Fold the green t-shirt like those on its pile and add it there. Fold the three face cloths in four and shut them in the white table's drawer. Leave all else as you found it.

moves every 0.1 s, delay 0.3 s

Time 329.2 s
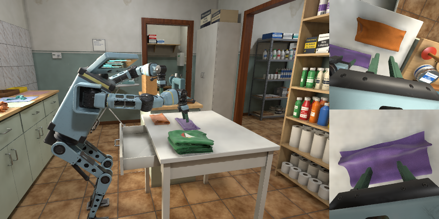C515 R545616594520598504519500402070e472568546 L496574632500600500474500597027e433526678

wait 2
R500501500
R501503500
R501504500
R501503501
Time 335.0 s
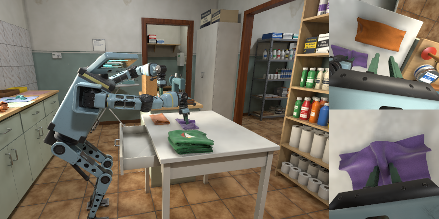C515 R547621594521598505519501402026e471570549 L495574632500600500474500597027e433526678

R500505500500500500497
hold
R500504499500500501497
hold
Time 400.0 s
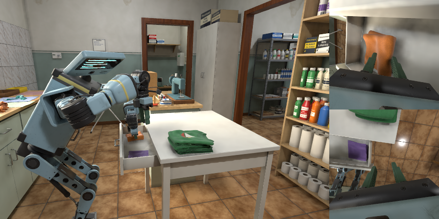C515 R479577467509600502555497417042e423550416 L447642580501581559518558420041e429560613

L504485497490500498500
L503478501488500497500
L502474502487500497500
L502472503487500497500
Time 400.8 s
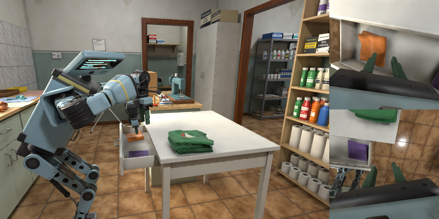C515 R479577467509600502555497417042e423550416 L451627574506594534522532408041e426550628

L501478510493500498500
L500479512493500498500
L500479514493500498500
L500480515493500499500
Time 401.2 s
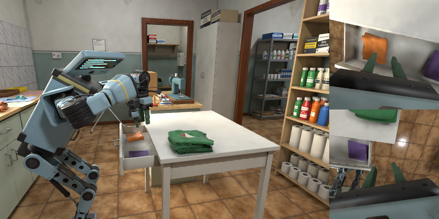C515 R479577467509600502555497417042e423550416 L451617578509597522522520405041e422544638

L499480516493500499500
L499481517493500498500
L499485514494500499500
L499490510496500500500
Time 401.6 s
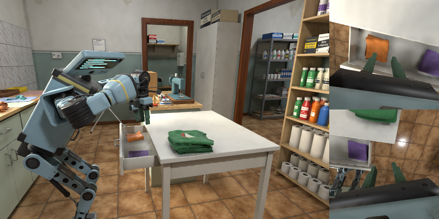C515 R479577467509600502555497417042e423550416 L452608584511599511523508403041e415541650

L500495505498500499500
hold
L500500500
hold
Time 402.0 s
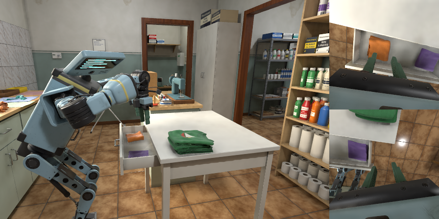C515 R479577467509600502555497417042e422550416 L451602589513599503523500403041e410541657

R500500501500500500493 L500499500500499501493
R500498506500497500500 L501497501500496501500
R499497513500494500495 L502493502499493500500
R499495521499491501500 L503488503499488500496
R498493526499488501500 L503485504499484501500
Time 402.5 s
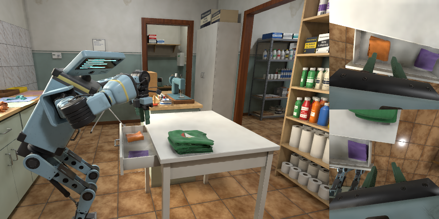C515 R479577467509600502556497417035e423550417 L451602590513599503524500403035e410541657

R498493528499487501500 L504484504498483501500
R498493528499487501500 L504484504498483501500e497489499
R499492529500487501500 L504483504498484501500
R499492529500487500500 L504483503498484501500
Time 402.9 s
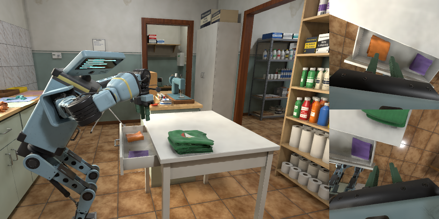C515 R478574477507600502568497427030e430548422 L453596591511599504543499410030e410538657

R499493529499487500500e515491518 L504484503499483501500
R498493528499487501500e514488519 L504484504499483501500
R498492528500487501500e512485519 L504484504498483501500
R499493529500487501500e511486519 L503484504498483501500
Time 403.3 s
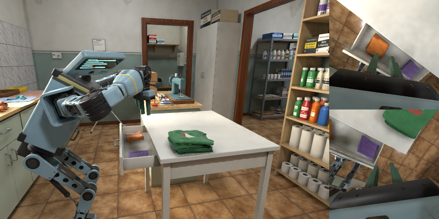C515 R478571490506600502581496442030e437545430 L455589593509600504564497423030e409533656

R499493529499487501500e512488521 L503484504499483501500
R499492528499487500500e511487522 L504483503499483501500
R498492528500487500500e508484521 L504483503498484501500
R498493528500487501500e508486522 L504484503498484501500
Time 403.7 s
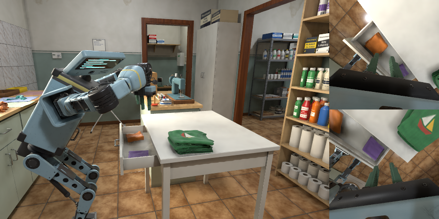C515 R477568503504600502591497460030e442539439 L456582594506600504582497443030e408530655

R499493528499487501500 L504483504499483500500
R499493529499487501500 L504484504499483500500
R498493529499487501500 L504484503498483501500
R498492528500487500500 L504484503498484501500
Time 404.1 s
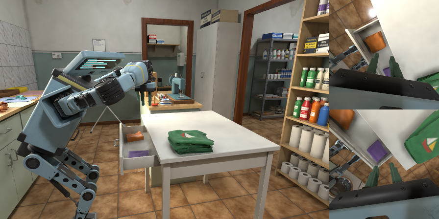C515 R477564517502600502598498481030e447533449 L458573596504600503595497469030e407526654

R499492528500487500500 L504484503499484501500
R499493529499488501500e503487526 L504484504499483501500
R499493529499488501500e500482526 L504484504498483501500
R499492528500487500500e501488526 L503484503498484501500
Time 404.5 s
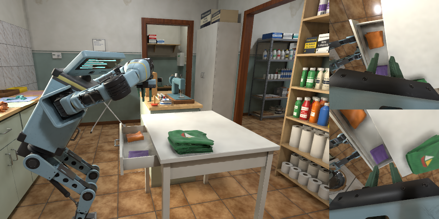C515 R476561528501600501600499499030e451531461 L460567597502600502600498491030e407523652

R499495522500489500500e502495521 L503487502499487501500
R499496515500493500500 L502491502499491500500
R499498508500497500500 L501496501500495500500
hold
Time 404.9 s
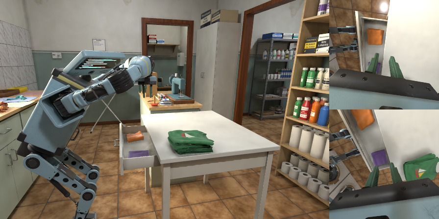C515 R476558541500600500598500518030e451525472 L461560599500600500599500517030e406520651

hold
R501500499
hold
B501502503
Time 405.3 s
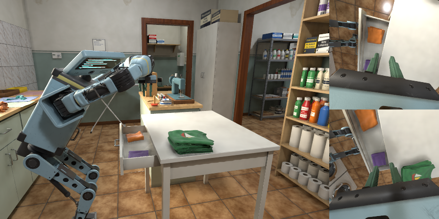C515 R475557544500600500597500523030e451525474 L462558599500600500597500523030e406519650

B503504509
B504507515
L501500501 B506511521
B508514527
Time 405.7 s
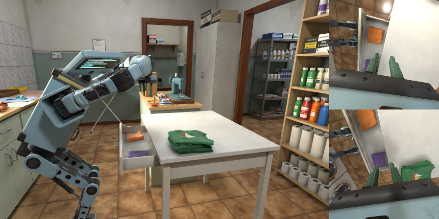C515 R476557545500600500597500523030e452525476 L462558600500600500597500524030e405519652

B510516533
R500500501 B511519538
B512522543
B513525548
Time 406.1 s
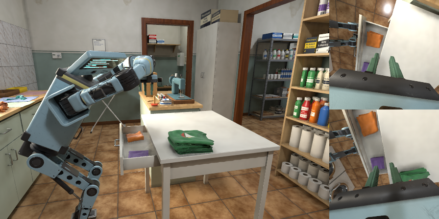C515 R477557560500600500595500530030e459525492 L459558614500600500595500530030e397519663

B515527553
B516529557
B517531561
B518533565
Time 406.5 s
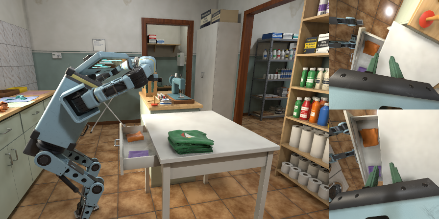C515 R475557590500600500590500543030e468525521 L450558641500600500590500543030e382519682

L499500501 B518535569
B519537571
B520538574
B520539576
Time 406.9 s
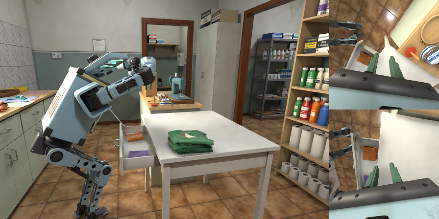C515 R467557630500600500580500560030e473525563 L433558676500600500580500560030e357519703

B520539577
B521540577
B521540578
B521540579
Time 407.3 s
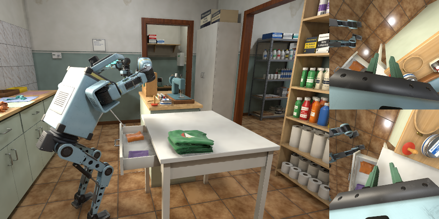C515 R447557676500600500564500576030e468525612 L403558712500600500564500577030e323519721

B521540578
B520540577
B520539576
B520538574
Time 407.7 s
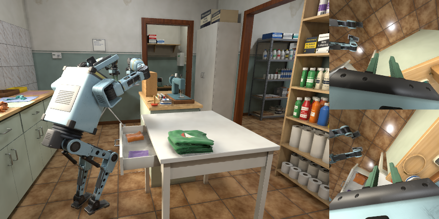C515 R416557717500600500544500590030e451525660 L364558742500600500544500590030e284519731

B519536572
B518535569
B518533566
B517532562
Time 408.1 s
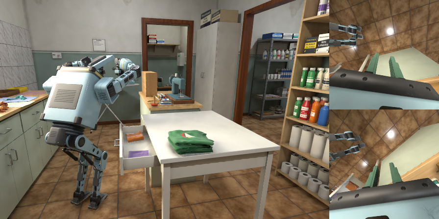C515 R377557748500600500522500598030e425525700 L321558760500600500522500598030e246519731

B516530558
B515527553
B514524549
B512522544
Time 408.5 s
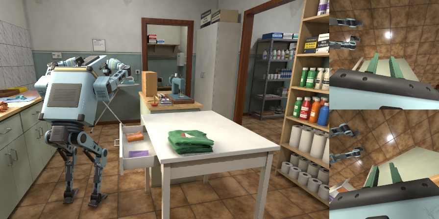C515 R339557767500600500502500600030e396525729 L281558767500600500502500600030e214519724

B511520539
B510517533
B508514528
B506511522
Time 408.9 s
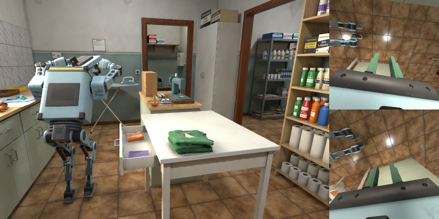C515 R309557775500600500488500599030e373525746 L252558768500600500487500599030e193519716

B505507516
B503504510
hold
B502499504
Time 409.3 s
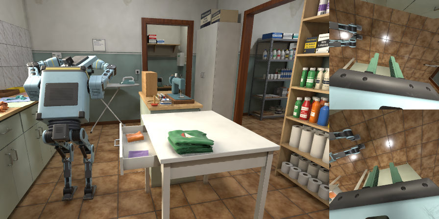C515 R292557778500600500480500598030e360525753 L236558766501600500479500598030e183519711

B506496509
B510493516
B515490523
B519488529
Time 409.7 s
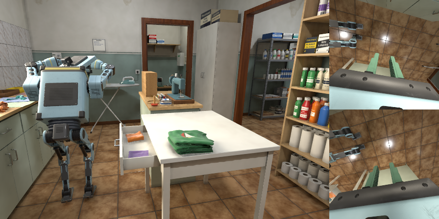C515 R289557779500600500478500598030e358525756 L233558766500600500477500597030e182519710

B522485535
B526482541
B530480547
B534478553
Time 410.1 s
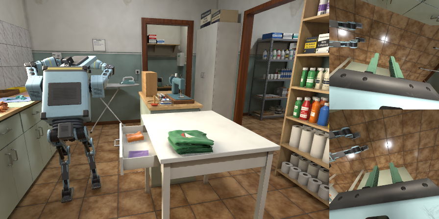C515 R282557787500600500471500596030e351525770 L227558769500600500470500595030e180519709

B537476558
B539475562
B542473566
B545472570
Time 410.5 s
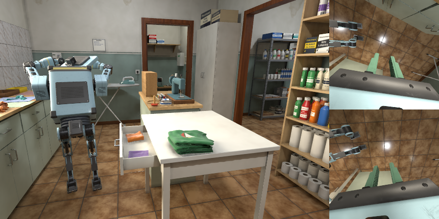C515 R266557799500600500456500590030e336525795 L214558774500600500456500590030e177519707

B547470574
B549469577
B551468579
B552468580
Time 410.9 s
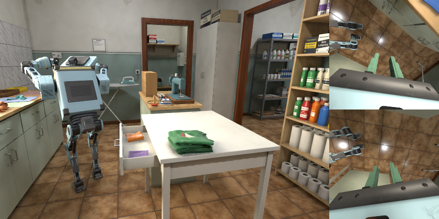C515 R241557813500600500439500579030e310525824 L196558777500600500438500579030e173519704

B553468582
B554467583
B554467583
B553467582
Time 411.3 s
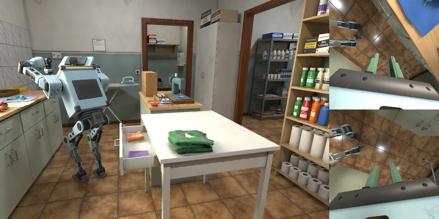C515 R209557822500600500421500562030e273525849 L174558776500600500421500561030e170519699

B553467582
B552468581
B551469579
B549470576
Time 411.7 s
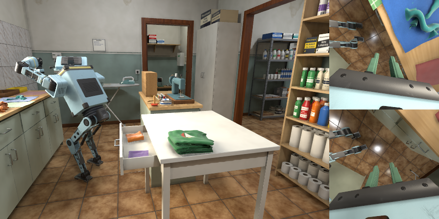C515 R174557822500600500408500539030e229525865 L152558769500600500408500539030e167519694

B547470573
B544471570
B542473566
B540475562
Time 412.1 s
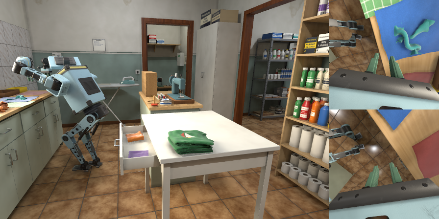C515 R143557814500600500401500516030e186525869 L134558758500600500401500516030e167519688

B537476557
B533478552
B529481547
B525483541
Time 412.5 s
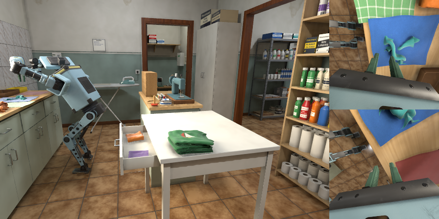C515 R118557802500600500400500496030e151525865 L121558745500600500400500496030e167519684

B522485535
B518487529
B514490522
B510493516
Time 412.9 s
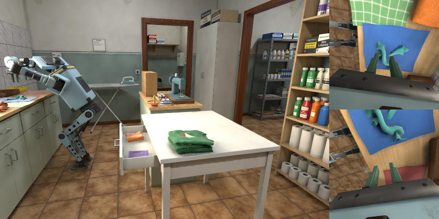C515 R103557791500600500402500482030e129525858 L114558735500600500402500482030e168519681

B506496509
hold
hold
R497508497500500500516
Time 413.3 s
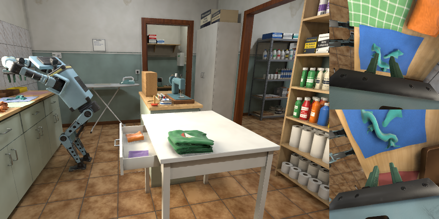C515 R097557786500600500403500476030e120525855 L111558730500600500403500476030e168519680

R492519493
R488531490
R486538489
R488541490500501500500e493518493
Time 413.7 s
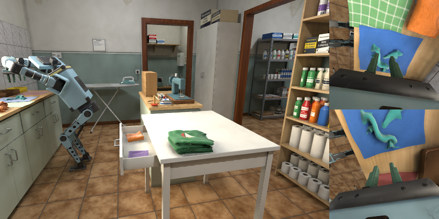C515 R096559785500600500403500476043e119527854 L111558730500600500403500476030e168519680

R490542492e494518495
R493543494e494520497
R495542496e495519499
R497533497
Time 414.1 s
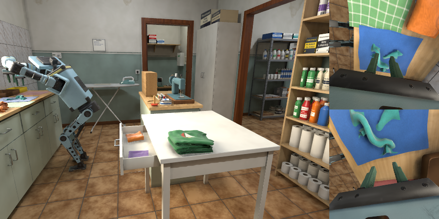C515 R090576780500600500403501477046e116535851 L111558730500600500403500476030e168519680

R498524499
R499513500
R500504500
hold
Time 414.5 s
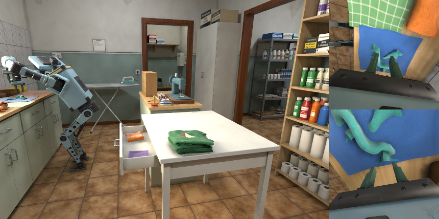C515 R088593778500600500403500477046e114543851 L111558730500600500403500476030e168519680

hold
hold
R500500500
R500502500
R500505500
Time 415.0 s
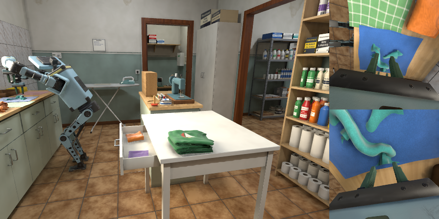C515 R088595778500600500403500477046e114543851 L111558730500600500403500476030e168519680

R500506500
R500506500
R500505500
R500505500
R500506500
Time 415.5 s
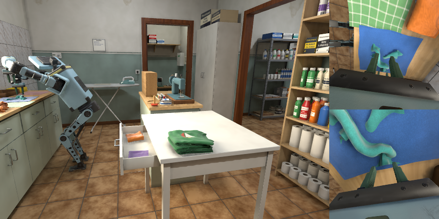C515 R088597778500600500403500477046e114545851 L111558730500600500403500476030e168519680

R500506500499500500500
R500506500
R499505500
R500505500
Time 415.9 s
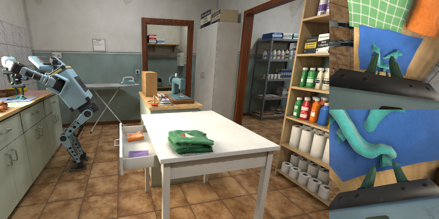C515 R088599778500600500403500477046e113546851 L111558730500600500403500476030e168519680

R500506500
R500506500
hold
hold
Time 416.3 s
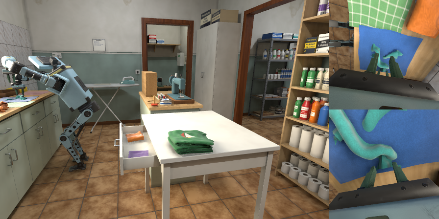C515 R088602778500600499403500477046e113547851 L111558730500600500403500476030e168519680

hold
R500500500500501500497
hold
R500500500500500500500
R500500500500500500497
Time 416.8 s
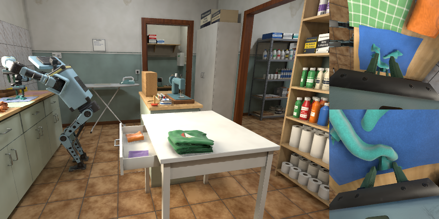C515 R088603778500600500403500477046e113548851 L111558730500600500403500476030e168519680

hold
R500500500500500500497
hold
R500500500500500500497
